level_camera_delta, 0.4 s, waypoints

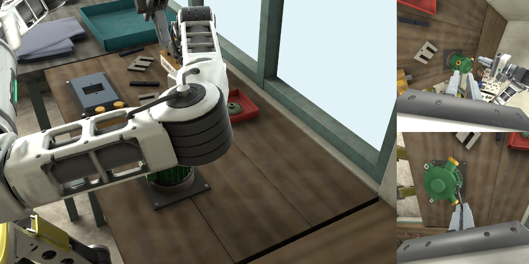R -15 496 694, -1 100 0, 75 0 66, 4. L -92 409 904, 24 71 -67, 24 -71 -66, 18. Base. Camera 679, -2 60 80, 100 3 0

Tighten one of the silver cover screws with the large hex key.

R489501493499534499496 L500500500 B500500500
